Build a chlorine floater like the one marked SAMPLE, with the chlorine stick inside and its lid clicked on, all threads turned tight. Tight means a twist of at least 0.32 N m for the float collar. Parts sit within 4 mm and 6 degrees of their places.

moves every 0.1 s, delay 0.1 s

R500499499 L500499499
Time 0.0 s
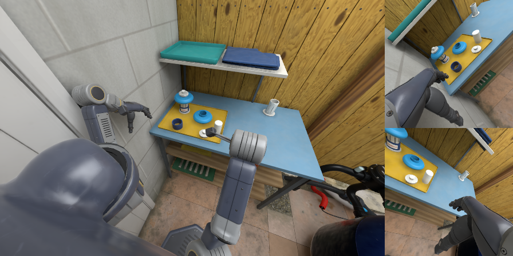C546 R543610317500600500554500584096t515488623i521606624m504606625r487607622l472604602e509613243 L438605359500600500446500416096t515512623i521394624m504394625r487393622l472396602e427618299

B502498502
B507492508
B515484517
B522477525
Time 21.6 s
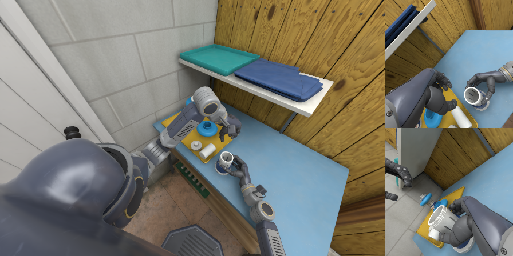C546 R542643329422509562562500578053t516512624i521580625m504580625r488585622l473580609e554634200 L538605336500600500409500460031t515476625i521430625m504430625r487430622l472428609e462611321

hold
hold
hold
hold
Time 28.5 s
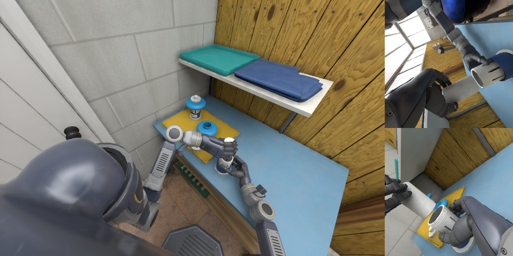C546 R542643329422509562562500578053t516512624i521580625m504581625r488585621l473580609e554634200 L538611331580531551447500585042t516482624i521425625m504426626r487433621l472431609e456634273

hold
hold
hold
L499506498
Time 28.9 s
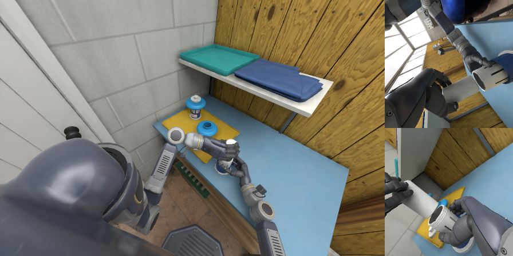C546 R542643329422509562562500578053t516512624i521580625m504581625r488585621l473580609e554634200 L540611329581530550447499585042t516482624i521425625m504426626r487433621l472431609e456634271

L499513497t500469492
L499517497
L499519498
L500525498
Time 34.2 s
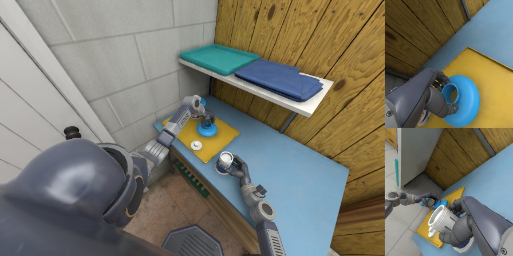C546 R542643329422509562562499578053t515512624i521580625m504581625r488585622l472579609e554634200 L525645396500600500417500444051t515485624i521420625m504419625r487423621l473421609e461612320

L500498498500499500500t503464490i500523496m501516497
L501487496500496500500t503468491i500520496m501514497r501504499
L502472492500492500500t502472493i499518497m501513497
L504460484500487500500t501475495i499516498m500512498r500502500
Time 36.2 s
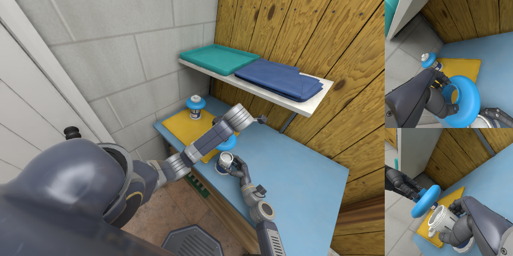C546 R542643329422509562562499578053t516512624i521580625m503581625r488585622l473580609e554634200 L538615350502600501504501400051t516487624i521421626m504420626r488428622l473426609e486618306

L496504488499495502500e517505473
L499499490500494501500t501472494m501511497r500502499e511501487
L503496486500491500500e520497479
L506494478500487500500e530495462
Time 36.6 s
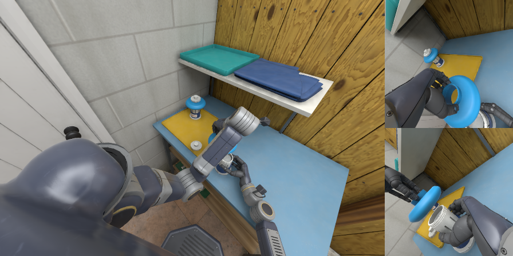C546 R542643329422509562562499578053t516512624i521580625m503581625r488585622l473580609e554634200 L538615345500600500513500401051t516487624i521421626m504420626r488428622l473426609e495621293

L508494472500485500500t502471494e532492454
L507495472500485501500e528489456
L506499475500485501500e521489461
L505503478500485500500e515491467
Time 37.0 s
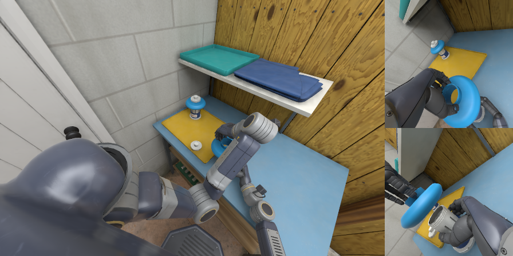C546 R542643329422509562562499578053t516512624i521580625m503581625r488585622l473580609e554634200 L540613335500600500533500406051t516487624i521421626m504420626r488428621l473426609e507618275

L503505486500489500500e508494478
L500504494500495501500t500470494e504497489
L499502499e501499496
Le500500499
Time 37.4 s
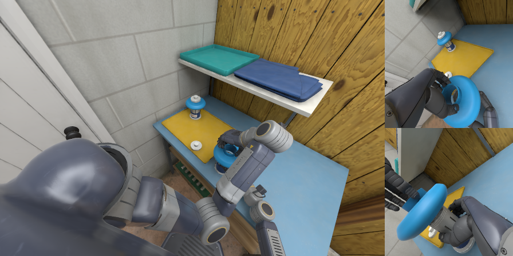C546 R542643329422509562562500578053t516512624i521580625m503581625r488585622l473580609e554634200 L542615329500600500548500412051t516487624i521421626m504420626r488428621l473426609e512615265

hold
Rl499498500
hold
L498501501
L498503502e500500498
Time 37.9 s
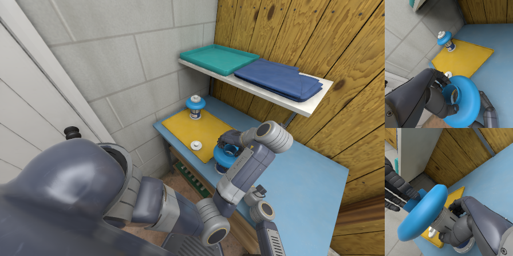C546 R542643329422509562562499578053t516512624i521580625m503581625r488585622l472580609e554634200 L542616329499600500547500412052t515487625i521421626m504420626r488428621l473426609e512615265

Rr500494500l501497500 L497503503e500500496
L498503501e500500496
L499504500e499501496
L499505499e499501496
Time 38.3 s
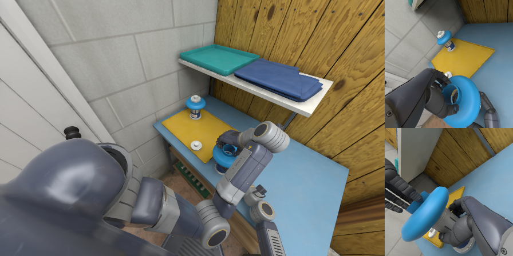C546 R542643329422509562562499578053t516512624i521580625m503581625r488585622l473579609e554634200 L541617330499600500547500412052t515487625i521421626m504420626r488428621l473426609e511615263

L499505500e499501496
L499505500e499501496
L499505499e498501497
R499500499500500500500 L499499499t502469493e500500501
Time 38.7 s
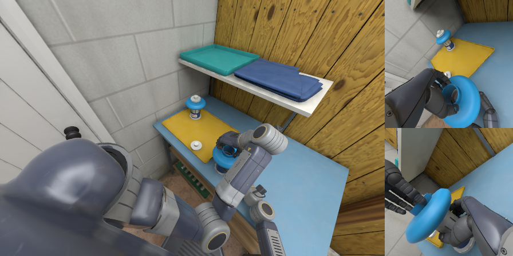C546 R542643329422509562562499578053t516512624i521580625m503580625r488585622l473579609e554634200 L541619330500600500547500412051t515487625i521421625m504420625r488428621l473426609e511615262

L500498500500500500500
hold
hold
hold
hold
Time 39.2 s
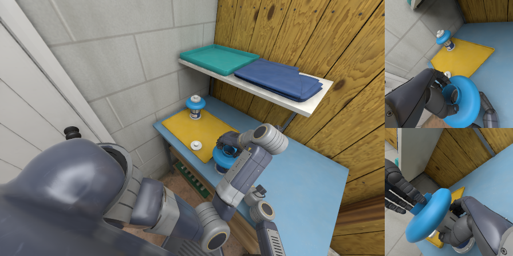C546 R542643329422509562562499578053t516512624i521580625m503580625r488585622l473579609e554634200 L542619330500600500548500412051t515487625i521421625m504420625r488428621l473426609e511615262

L499500499
L499501499e501499496
Le502498495
L499501500
R499499500
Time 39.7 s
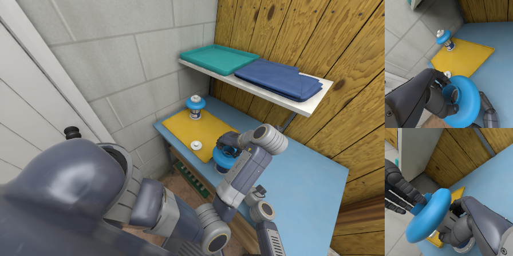C546 R542643329422509562562499578053t516512624i521580625m503581625r488585622l473579609e554634200 L541619330500600500548500412051t515487624i521421625m504420625r488428621l473426609e512615261

hold
hold
L500501499500521499500e492506490
L501501499500542500500
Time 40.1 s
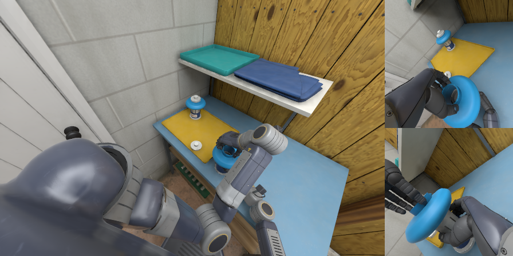C546 R542643329422509562562499578053t516512624i521580625m503580625r488585622l473579609e554634201 L541619331500600500548500412051t515487624i521421625m504420625r488428621l473426609e512615261

L500502498500550500500
L500502499500551500500
L500501499500551500500e484511508
L501501498500551500500
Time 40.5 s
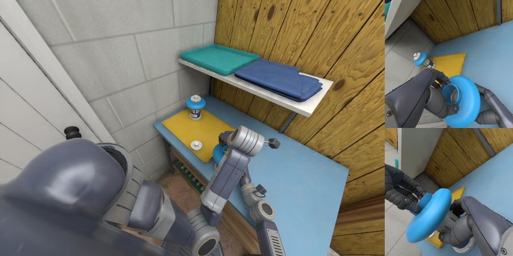C546 R543643329422509562563499578053t516512624i521580625m503581625r488585622l473579609e554634201 L542619330500600500482500402051t516487624i520421625m504420625r488428621l473426609e503621260

L501502498500551499500
L500502498500549499500
L499501498500538499500
L500501498500525499500
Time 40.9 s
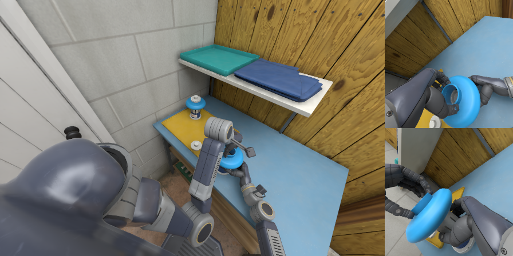C546 R543643329422509562563499578053t516512624i521580625m503581625r488585622l473579609e554634201 L542620330500600500427500432051t516487624i520421625m504421625r488429621l473426609e502623267

L501501498500519500500t500469493i500518497m501510498
L501501498501518500500
L500501499500518499500
L500501499500517499500
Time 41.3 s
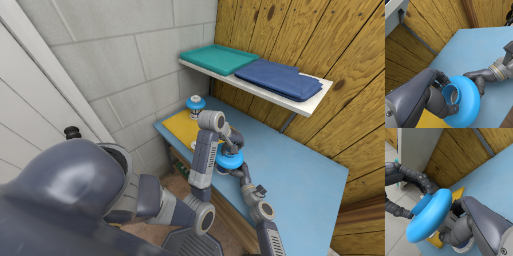C546 R543643329422509562563499578053t516512624i521580625m503581625r488585622l473579609e554634200 L542620329499600500406500467051t516487624i521421625m504421625r488428621l473426609e503622272

L500501499500512499500
L500501498500507500500
L500501498500504500500
L501501499500504499500
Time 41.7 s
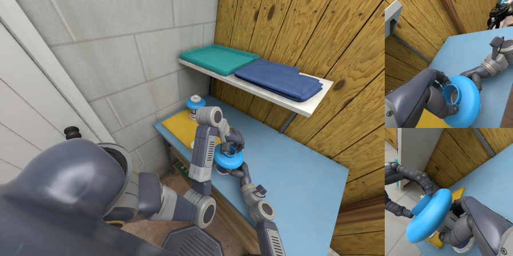C546 R543643329422509562563499578053t516512624i521580625m503580625r488585622l473579609e554634200 L542620329500600500401500483051t515487624i521421626m504421625r488428621l473426609e504621275

L501501499500504499500
L500501499500504500500
L500501498500504500500
L501501498500504499500
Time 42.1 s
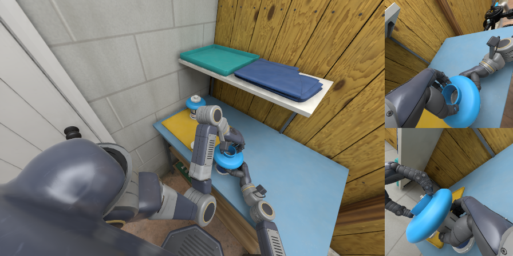C546 R543643329422509562563499578053t516512624i521580625m503580625r488585622l473579609e554634200 L542620329500600500401500488051t515487624i521421626m504421625r488428621l473426609e505620276

L501501499500505499500
L500501499500505500500
L500501499500504500500
Rt501537490m501489497l500497501 L500501498500504499500
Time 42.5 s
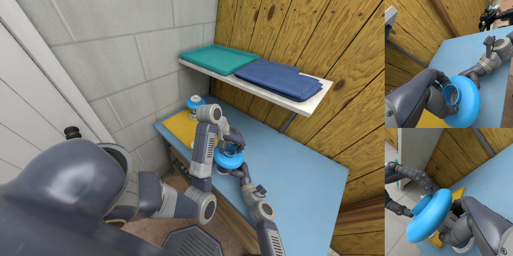C546 R543643329422509562563499578053t516512624i521580625m503581625r488585622l473579609e554634200 L542620329500600500400500494051t515487624i521421626m504421625r488428621l473426609e505620277

L500501498500504499500
L500501499500504500500
Rt501538490l500499500 L501500500500504500500e497501505
L501499501501504499500e491505510
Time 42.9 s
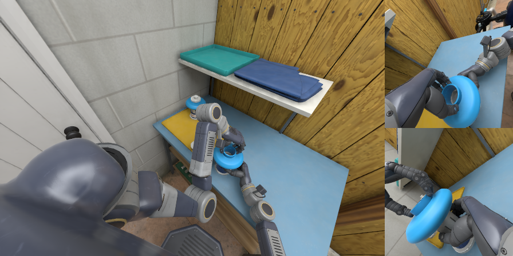C546 R543643329422509562563499578053t516512624i521580625m504580625r488585622l472579610e554634200 L542620329499600500400499499051t515487624i521421626m504421625r488428621l473426609e505619278

L501499500501504499500e486507513
L500500499500504499500e483507514
L500501498500504499500e482507513
L500501497499504499500e486505511
